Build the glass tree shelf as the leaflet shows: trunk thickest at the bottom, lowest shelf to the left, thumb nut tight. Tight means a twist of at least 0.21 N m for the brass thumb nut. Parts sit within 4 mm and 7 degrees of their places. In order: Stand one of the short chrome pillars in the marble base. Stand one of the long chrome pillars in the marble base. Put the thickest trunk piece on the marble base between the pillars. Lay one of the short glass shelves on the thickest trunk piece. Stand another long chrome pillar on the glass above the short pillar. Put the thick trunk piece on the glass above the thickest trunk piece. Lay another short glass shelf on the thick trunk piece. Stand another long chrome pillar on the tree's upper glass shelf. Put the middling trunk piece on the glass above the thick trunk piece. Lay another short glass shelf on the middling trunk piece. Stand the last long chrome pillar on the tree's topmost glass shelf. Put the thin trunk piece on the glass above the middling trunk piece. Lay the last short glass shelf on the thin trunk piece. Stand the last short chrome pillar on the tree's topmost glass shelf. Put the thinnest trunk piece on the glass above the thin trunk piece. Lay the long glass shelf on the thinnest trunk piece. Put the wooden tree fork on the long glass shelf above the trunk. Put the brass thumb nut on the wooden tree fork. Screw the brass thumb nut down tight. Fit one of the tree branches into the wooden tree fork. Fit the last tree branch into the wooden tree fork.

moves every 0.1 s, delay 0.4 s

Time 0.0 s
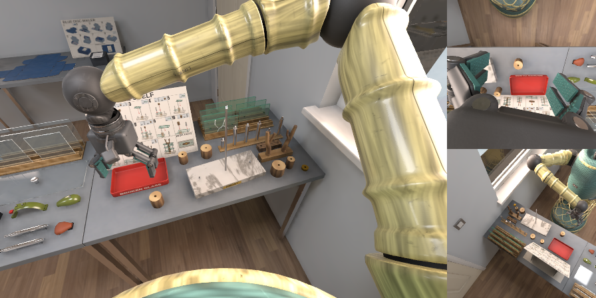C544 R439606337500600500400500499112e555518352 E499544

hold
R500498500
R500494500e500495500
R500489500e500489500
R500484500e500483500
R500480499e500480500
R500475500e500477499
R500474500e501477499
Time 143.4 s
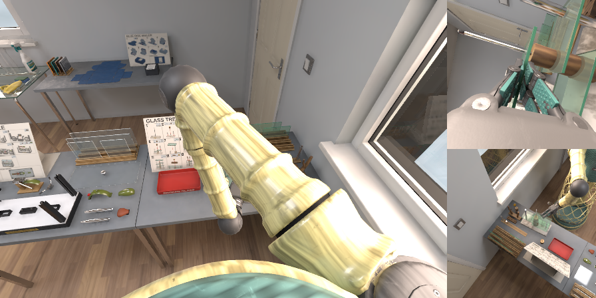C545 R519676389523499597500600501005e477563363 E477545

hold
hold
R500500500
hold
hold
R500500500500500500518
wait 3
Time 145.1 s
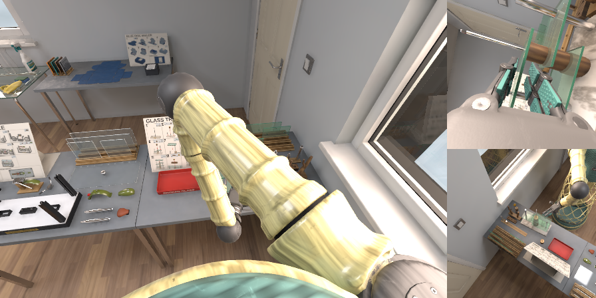C545 R518678381523500597499600500024e475566361 E477545

R503452523494499518500
R502453523494498518500e551420490
R503454524494498518500e559422487
R504454524493499519500e565425480
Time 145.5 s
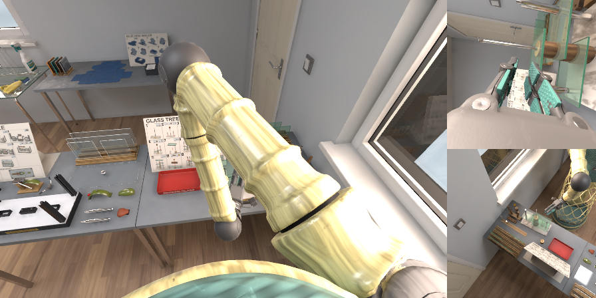C545 R516664380521511597480598493024e482545362 E477545

R507456523493500519500e570430476
R510460522492500518500e576440474
R515465522492501517500e580450473
R521470523491502517500
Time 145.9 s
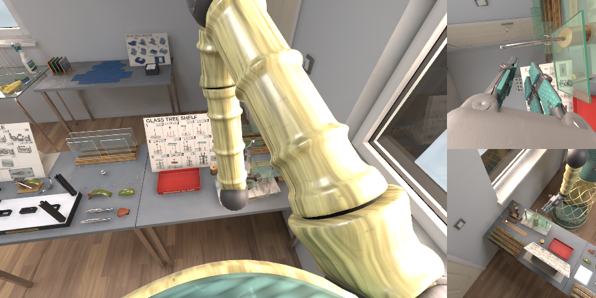C545 R517644390514524596455588485024e503511358 E477545

R527477522491503517503
R532483520490505516500
R537489518490506515504
R542494518489507515500e572494477
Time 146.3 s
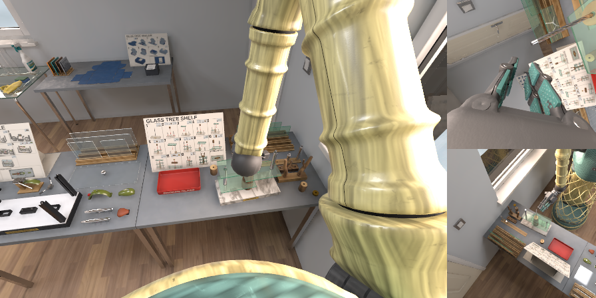C545 R522626400507537593433571476024e534485347 E477545

R547501517488508514500e566500479
R551506517488509513500e556504482
R551510517488509511504e544506486
R549514517487510510500e531507492
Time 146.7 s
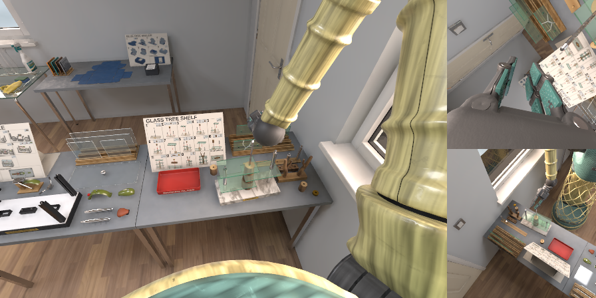C545 R535618409503551586417549473029e567475336 E477545

R548519517486510510500e517507500
R546522519486510509503e504508508
R543526520486510508500
R540530521485511507500
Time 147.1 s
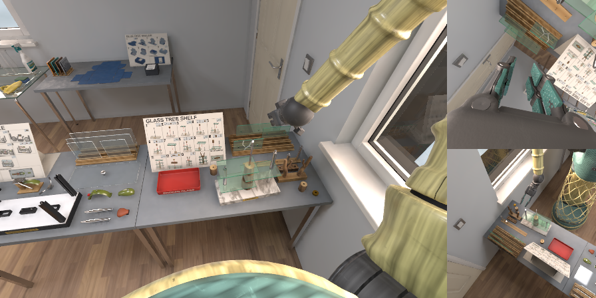C545 R557621417501566576406527478033e591477328 E477545

R537534522484511505500
R533537523484510504500
R528540524485510504500
R526543524485510503500e459541549
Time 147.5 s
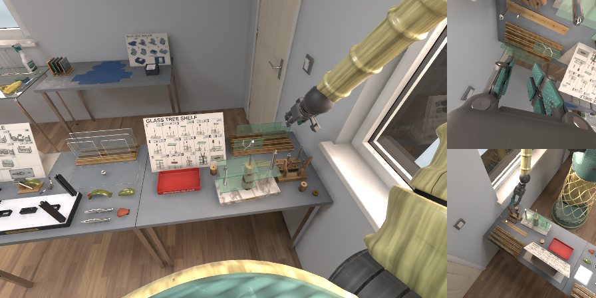C545 R577630425501580560401510488036e596481331 E477545

R524544523485509502500e465548547
R523544522485509502500e470553544
R521543522485509502500e474558540
R520541521486508501500e480562536
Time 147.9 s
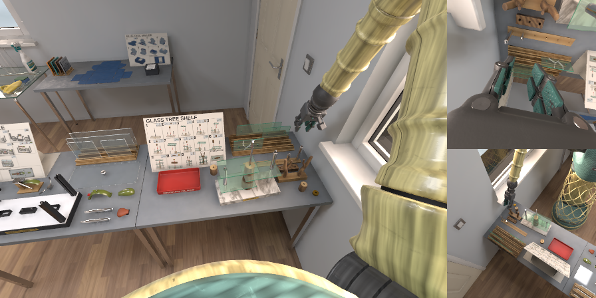C545 R592646435502592540400501502036e580491349 E477545

R518540519488507501500e488562530
R515537515490506501500
R511531510493504501500
R506523505497502501500
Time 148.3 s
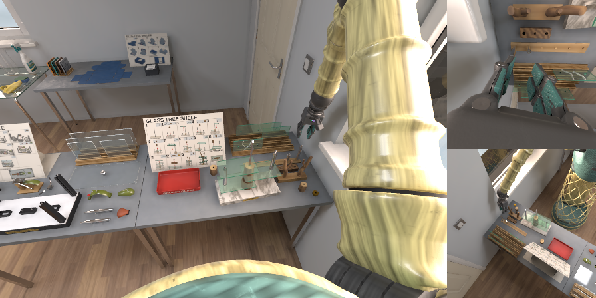C545 R602666445502599517401499516036e566514368 E477545

R502516502500501500500
R500509500
R499504499
R499501499500500500500
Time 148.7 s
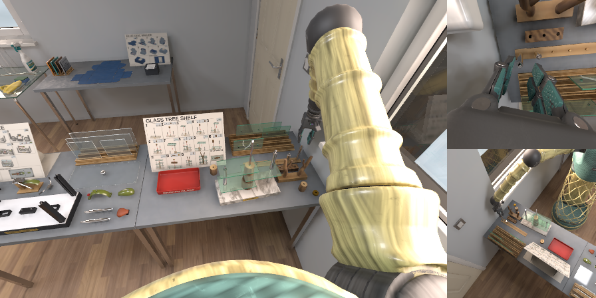C545 R608682451501600500403500525036e563538379 E477545

hold
hold
hold
hold
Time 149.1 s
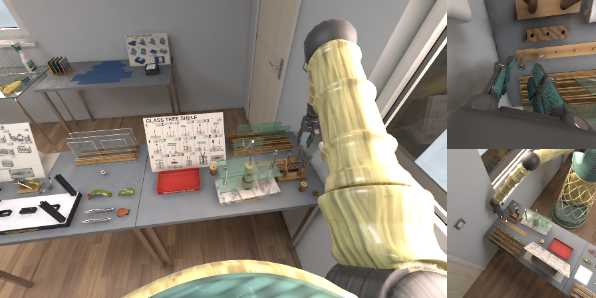C545 R609687452500600500403500525036e564543380 E477545

hold
R500498499
hold
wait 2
R499499500
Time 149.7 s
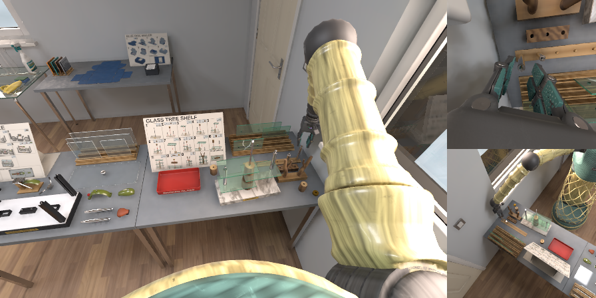C545 R609688452500600500403500525036e564543380 E477545

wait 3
R499511499
R499523500
R500530500
R500529500
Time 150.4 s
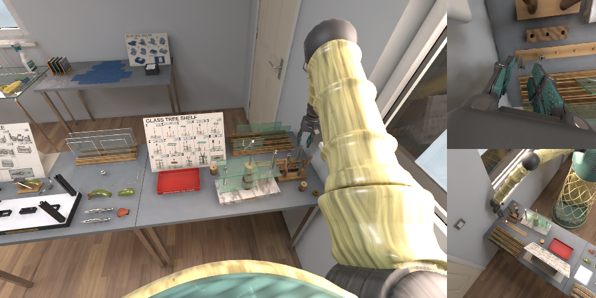C545 R609687452500600500403500525036e564543380 E477545

R500521499
R499511499
R498503500
hold
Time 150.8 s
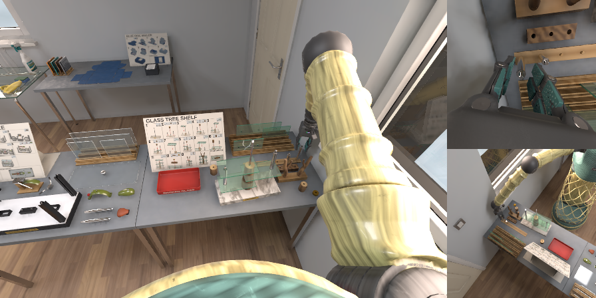C545 R609697452500600499403500525036e565550382 E477545

R500500499
R500500499500500500464
hold
hold
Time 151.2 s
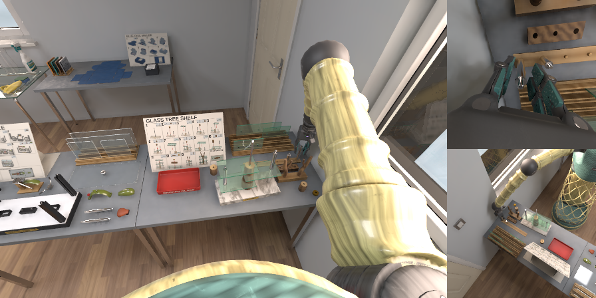C545 R609702452500600500403500525036e566555383 E477545

hold
hold
hold
hold
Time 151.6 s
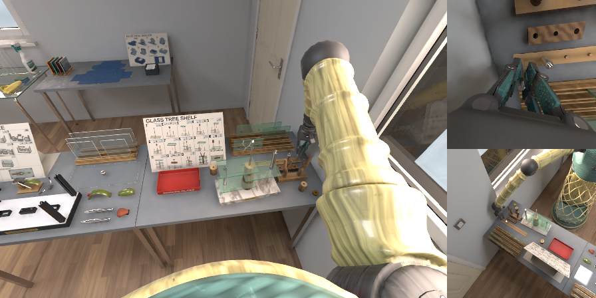C545 R609702452500600500403500525014e566555383 E477545

hold
R499484499
R498468499501500500500e493472495
R491454497502501500500
R482449493503502499500
R474448491504502498500
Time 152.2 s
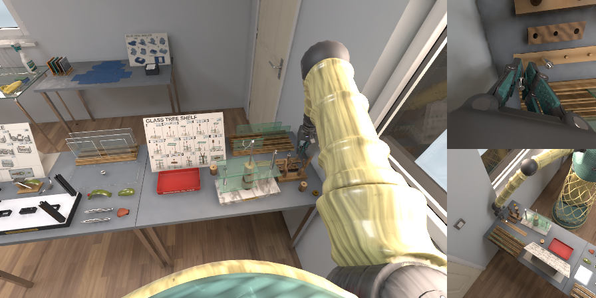C545 R609702452500600500403500525013e566555383 E477545

R470451489505502498500
R468454488505502499500
R467456487505503499500
R463458486504503499500e466459479
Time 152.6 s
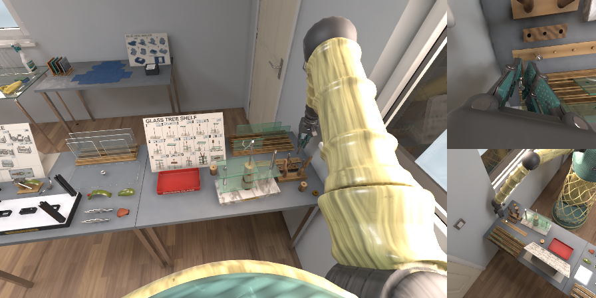C545 R605686451500600503404500527013e562539379 E477545

R459462485502503499500
R455468483500503499500
R452474481499503500500
R451481480497503500500
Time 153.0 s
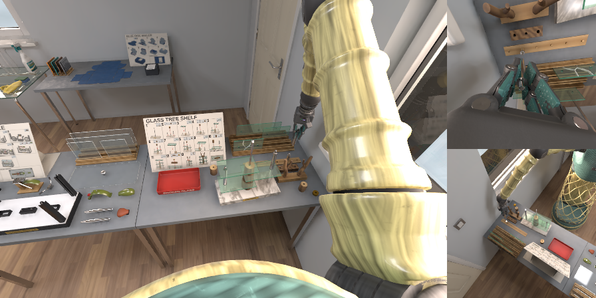C545 R592666446503599512405499530013e553517371 E477545

R450486479496504500500
R447491478495504501500
R446493478494503501500e453496483
R447494478494503501500e452499482
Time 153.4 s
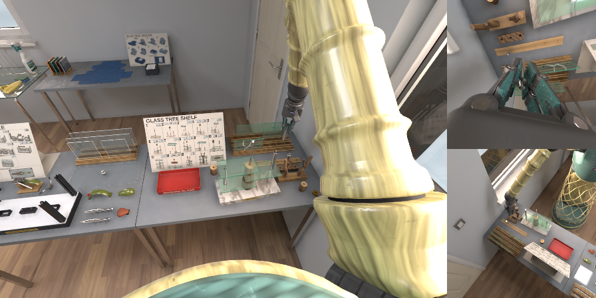C545 R574652439505599514406500534013e536503362 E477545

R447494478494504501500
R446494477494504501500
R447493477494503501500
R448493476495502501500
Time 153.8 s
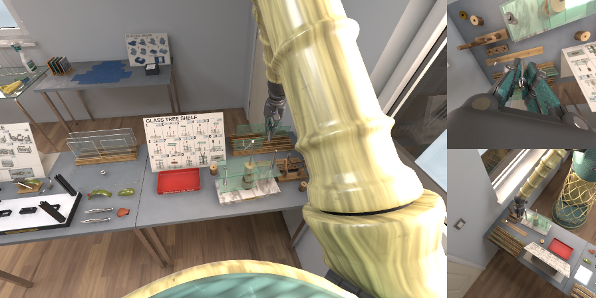C545 R552647430505600507408501539013e516498354 E477545

R450493474496501501500e467495475
R455492470498497502500e483485475
R461491466500492502500e500475475
R469491466502490502500
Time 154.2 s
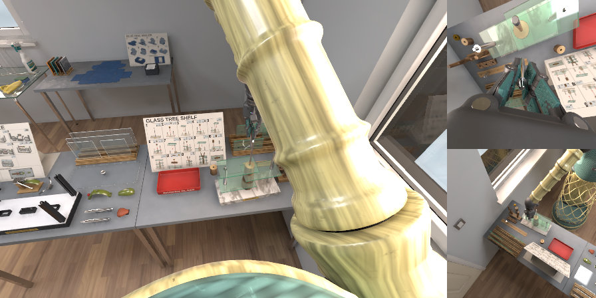C545 R530645421504600499410504544013e498497345 E477545

R477493470502490502500
R483500478502493502500
R488507486501495502500
R494509493
